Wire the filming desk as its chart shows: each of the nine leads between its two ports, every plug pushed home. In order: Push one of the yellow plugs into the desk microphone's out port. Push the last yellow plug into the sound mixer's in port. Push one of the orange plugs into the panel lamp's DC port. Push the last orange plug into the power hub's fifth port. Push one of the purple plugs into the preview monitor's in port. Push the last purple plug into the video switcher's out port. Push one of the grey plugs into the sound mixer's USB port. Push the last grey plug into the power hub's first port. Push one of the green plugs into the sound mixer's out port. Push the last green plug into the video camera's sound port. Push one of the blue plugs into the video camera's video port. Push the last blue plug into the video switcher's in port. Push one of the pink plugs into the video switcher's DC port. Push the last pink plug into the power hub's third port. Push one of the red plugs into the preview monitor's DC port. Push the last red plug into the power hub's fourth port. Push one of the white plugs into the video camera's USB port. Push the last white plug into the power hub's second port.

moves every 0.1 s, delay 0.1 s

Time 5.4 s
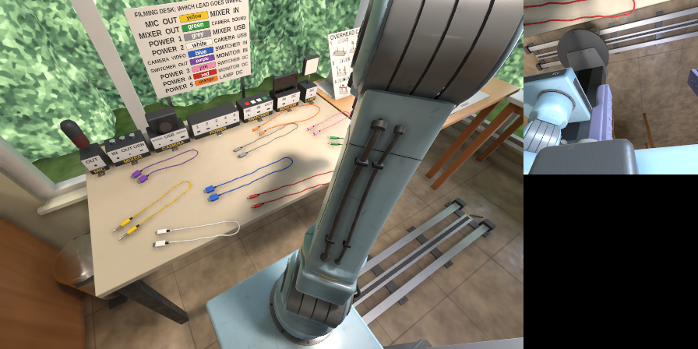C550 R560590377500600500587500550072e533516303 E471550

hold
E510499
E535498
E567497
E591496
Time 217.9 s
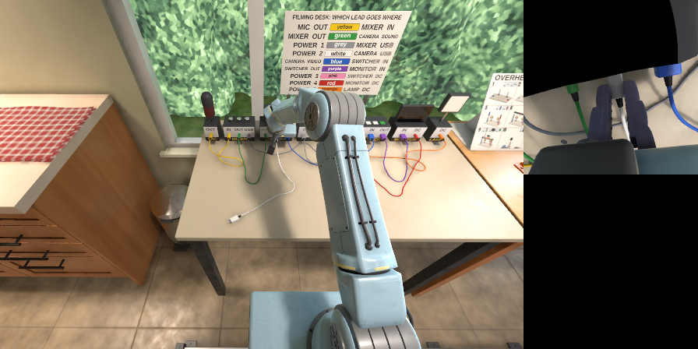C549 R512655438500590544600501500013e535566349 E500549

R501500506
R500500505
R500500504
R500500505
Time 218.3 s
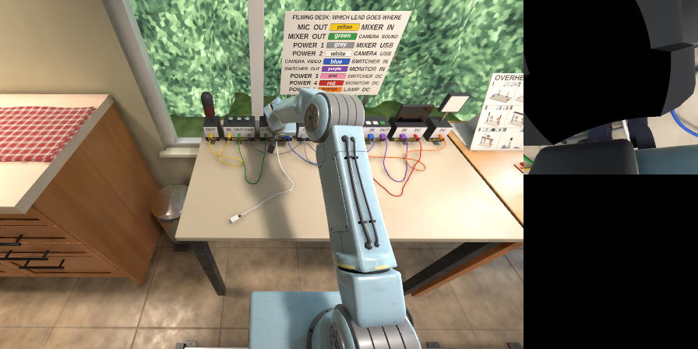C549 R512655440500590544600501500013e536568351 E500549

R500500507
R500500509
R500500509
R500500510502499500500
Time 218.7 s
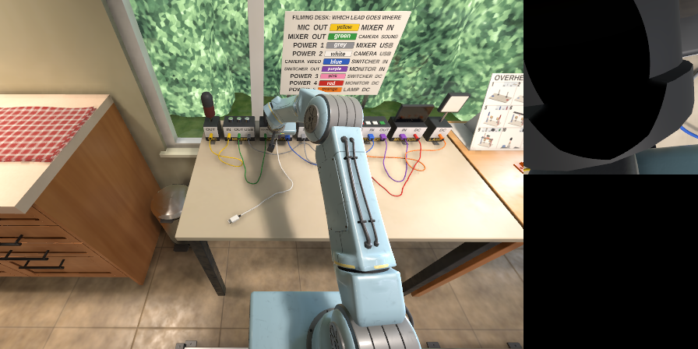C549 R512655441500590543600500499013e536569352 E500549

hold
hold
R500500504
R500500502502499500510
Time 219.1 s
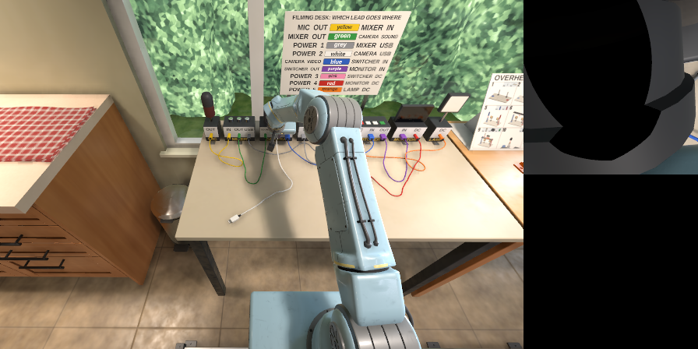C549 R512655442500590543600500500013e536570352 E500549

R500500502502499500509
R500501501501500500500
hold
R500499499
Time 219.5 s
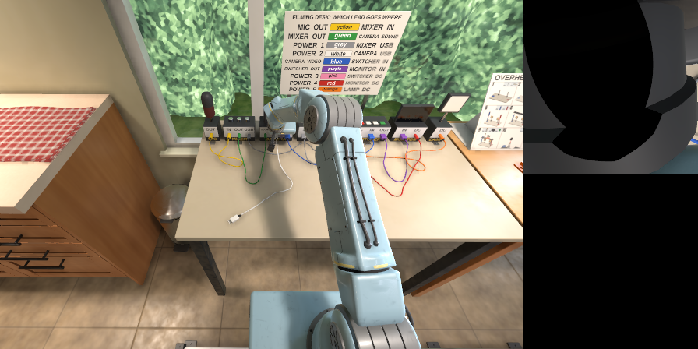C549 R512655442500589545600500500022e536570351 E500549

R499491495
R498483489
R497476476499498500500
R497475464497494500500
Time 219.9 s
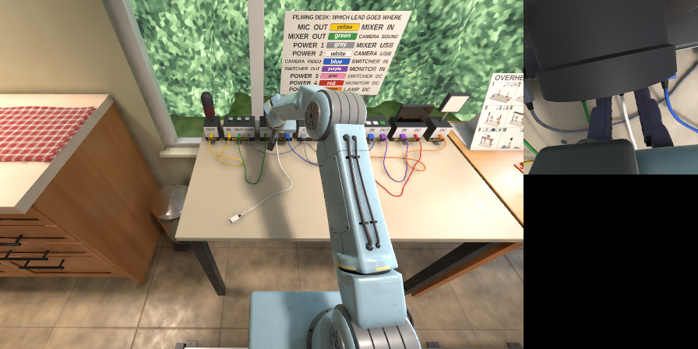C549 R511650438499589545600500501022e536566349 E500549

R492484459492485499500
R487497459486475497503
R485503459484469496500e525498499
R484503458485468495500e518501500
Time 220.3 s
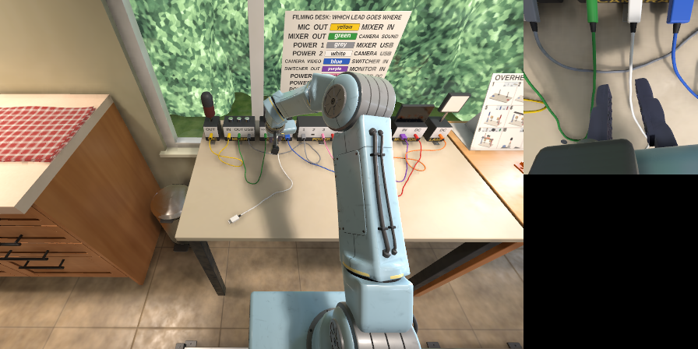C549 R507645420492595530596499528025e542554342 E500549

R483503457486467493500
R482503456487466492500
R482503453490464492500
R481504450493461494500
